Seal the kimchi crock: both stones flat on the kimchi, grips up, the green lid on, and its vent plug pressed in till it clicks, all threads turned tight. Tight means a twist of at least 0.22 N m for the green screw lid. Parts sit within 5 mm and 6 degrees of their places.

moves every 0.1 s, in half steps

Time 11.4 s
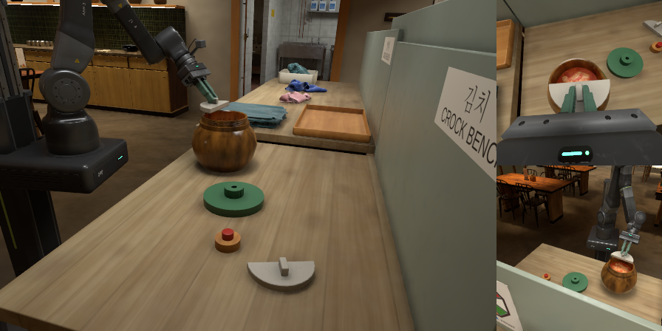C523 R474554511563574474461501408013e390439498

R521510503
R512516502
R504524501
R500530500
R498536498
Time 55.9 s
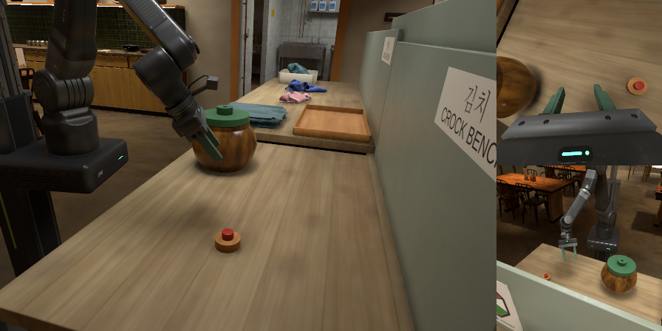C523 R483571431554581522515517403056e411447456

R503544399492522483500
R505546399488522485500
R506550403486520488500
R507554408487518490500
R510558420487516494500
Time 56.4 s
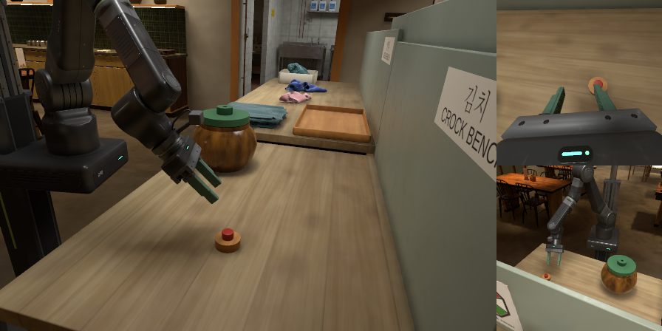C523 R485584404567574503497507400056e417458437

R512558436487512496500
R512542464490508497500
R506522487
R502506500
R500502502
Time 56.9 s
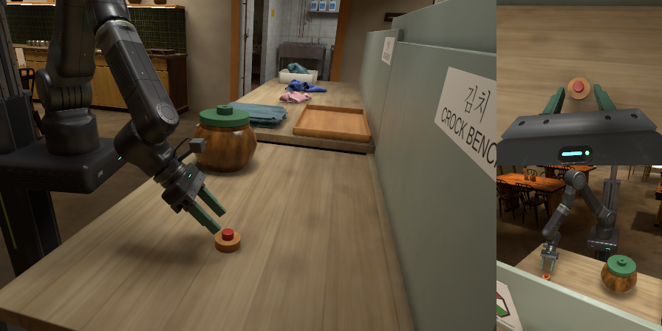C523 R488594394568573494491500400056e422466429

hold
hold
hold
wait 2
R499496506
hold
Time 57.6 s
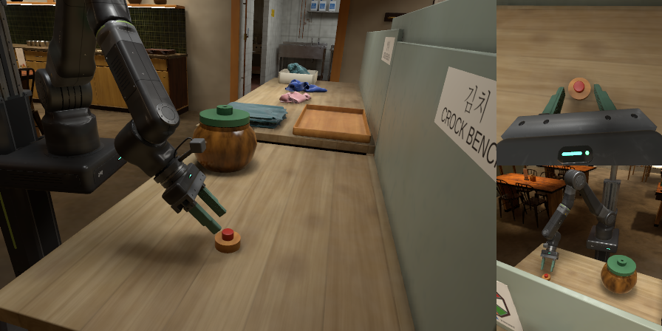C523 R488594395568573494491500400056e422466429

hold
hold
R510510503
R523520503
R525528503
R518526500
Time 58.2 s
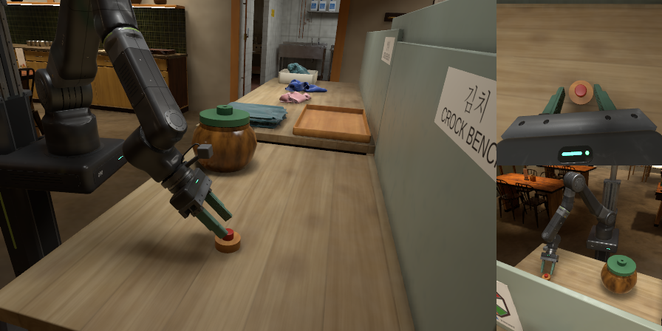C523 R492598395568573494491500400056e426469428

R510520501
R504510501
hold
R498500502
hold
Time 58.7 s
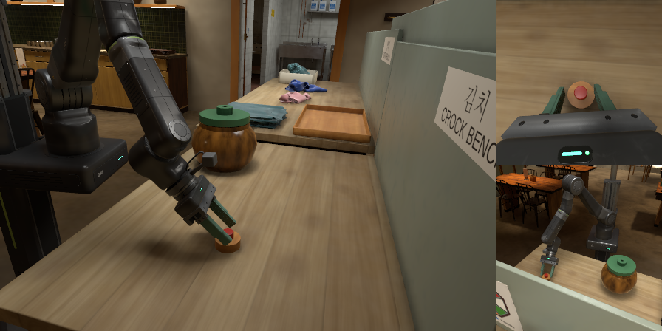C523 R494602395568573494491500400056e428472427

R498498502500500500460
R498498502500500500460
R500498502500500500460
hold
R498498502498500500463
hold
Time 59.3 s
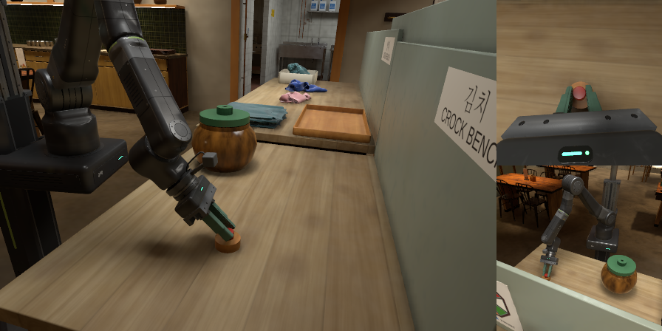C523 R494602395568573494491500400024e428472427

hold
hold
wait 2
R499472506
R498444512500498500500
R493428543500492498500
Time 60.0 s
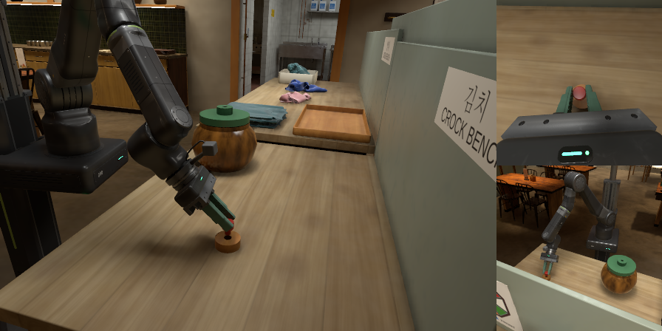C523 R493594397568573494492500400024e426468430

R491428574500488498500
R489434592502482500500
R488438600504480500500
R487442602504478500500
R487444604502476500500
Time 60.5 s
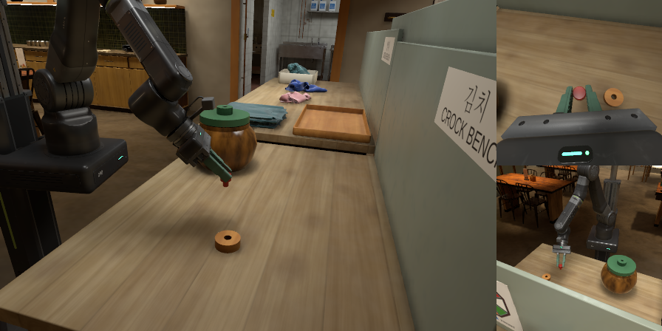C523 R490577422569572507509501400024e417453447

R487448604502474500500
R487450606502474500500
R487450606502474500500
R487450606500472500500
R487452606500470498500
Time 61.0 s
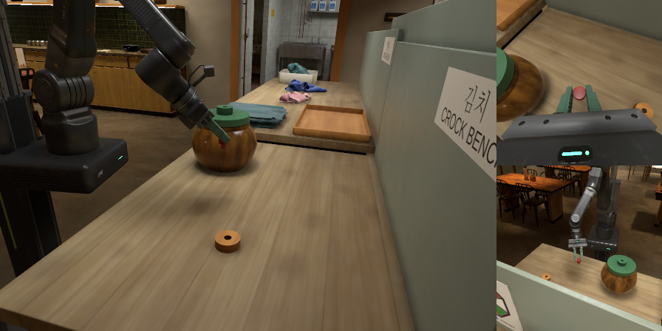C523 R487564451565572524534502406024e406444464

R487454608500470498500
R487454608500470498500
R485456609500468498500
R485458609500468498500
R487460608500466498500
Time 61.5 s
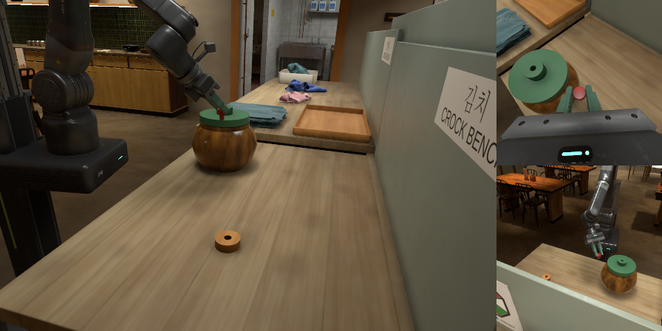C523 R483552480556572541559500419024e394438476

R488462610498466498500
R490466610498466498500
R491476606500466500500
R493486592500470502500
R495498559500480502500
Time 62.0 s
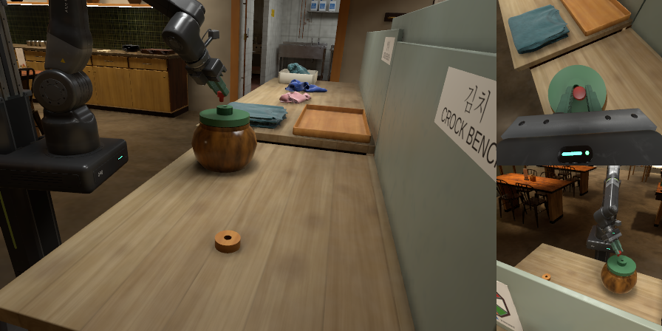C523 R481546507542573554580499440024e389437483

R500504528500490502500
R501504510
R500502504
hold
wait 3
R500500498
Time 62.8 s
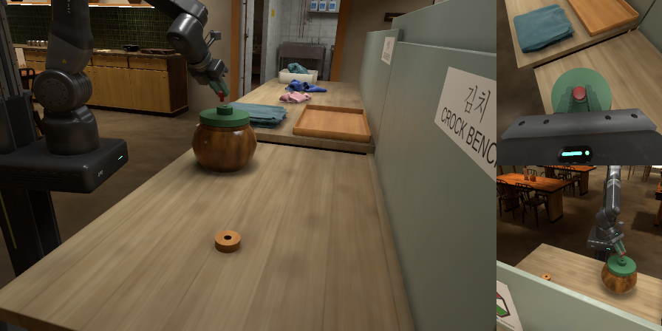C523 R481547510540573556582499442024e391438483

R500502496
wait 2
R498498500
hold
R502502504500498500500
R507506511
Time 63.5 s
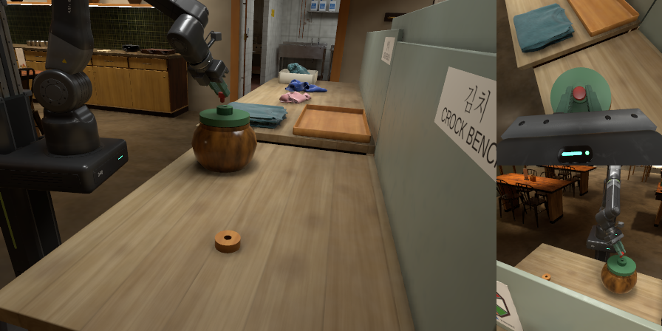C523 R481548510540573556582499443024e392438483

R510512515
R507516511
R503518506
R500520502
R498520500
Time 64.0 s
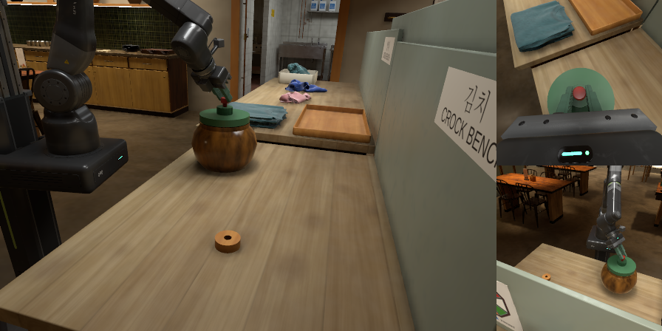C523 R483553512540573556582500443024e397439484

R498520500
R498520498
R500520498
R498518498
R498520498
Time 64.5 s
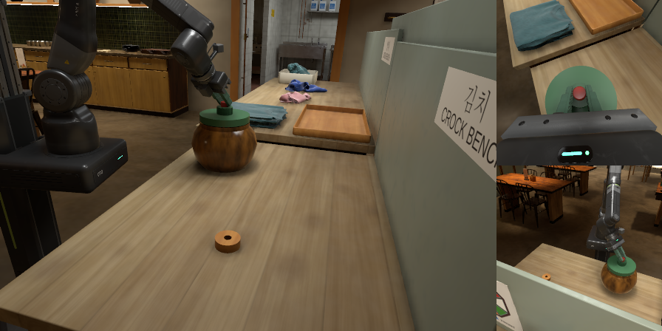C523 R483556512540572557582499443024e401440484

R498522498496500502500
hold
hold
R498512498
R498504498
R498498498
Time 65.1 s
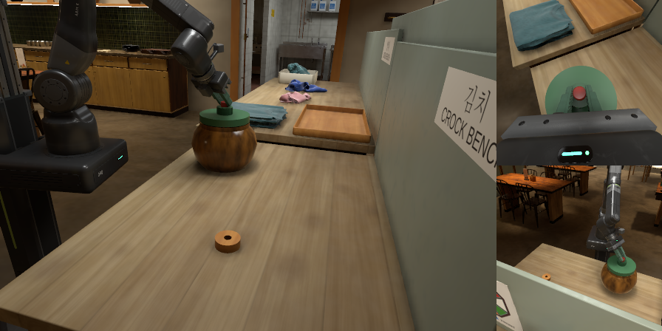C523 R483556512540572557582500443024e400440484

R498494498
hold
hold
R498496498
R498498498500500498520
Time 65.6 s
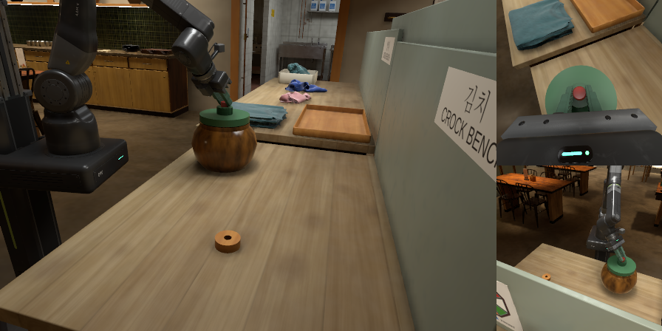C523 R483556512539573556582500443024e400440484

hold
hold
hold
hold
hold
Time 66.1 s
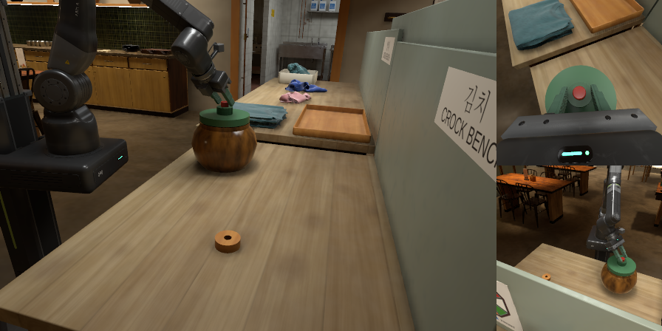C523 R483555512540573556582499443044e400440484

R500496500
R498472498
R496444497500500498500
R486422484502498498500
R476410471
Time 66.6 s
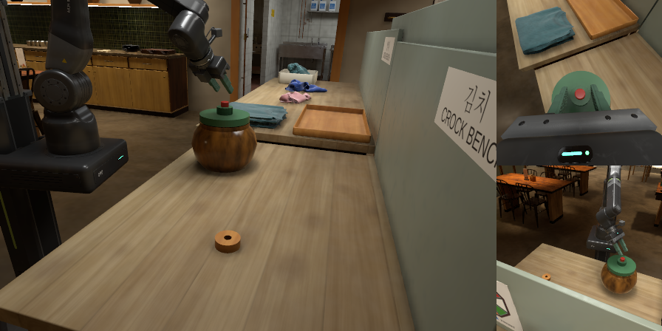C523 R481543509540572557582499443044e390437483

R473414463500500502500
R473426465498502502500
R483452476
R492474487
R498490496
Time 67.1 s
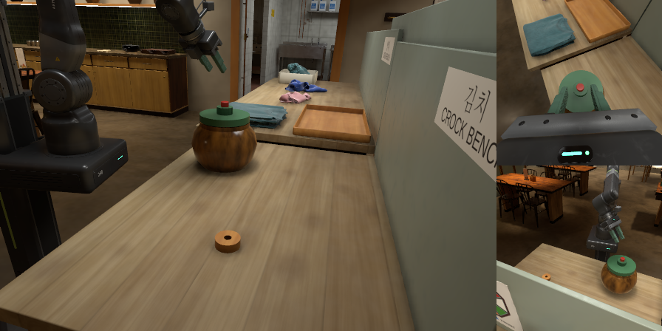C523 R476528503540573556582499443044e375435482

R498496498
hold
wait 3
R500498500
hold
hold
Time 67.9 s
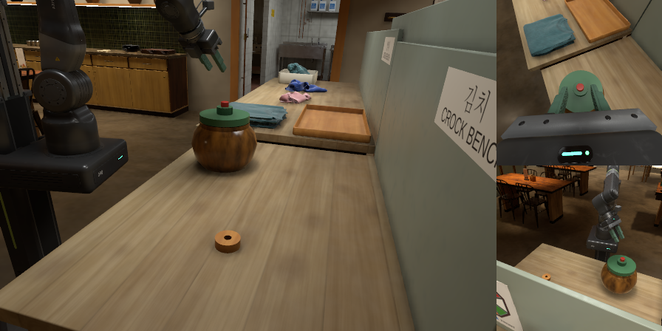C523 R476528503540573556582499443044e374435482

hold
hold
hold
hold
hold
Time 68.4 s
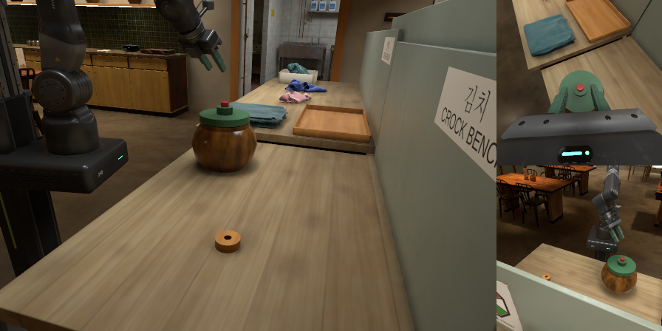C523 R476528503540573556582499443044e374435482

hold
hold
hold
hold
hold
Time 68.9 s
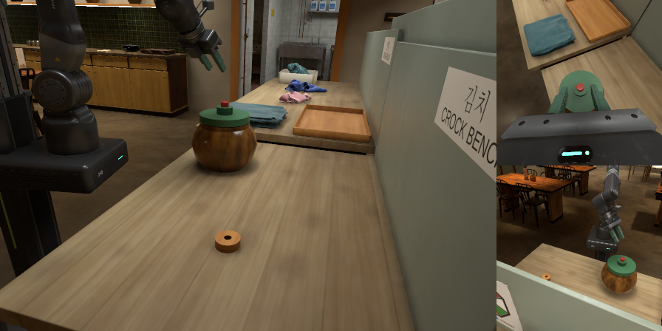C523 R476528503540573556582499443044e374435482

done
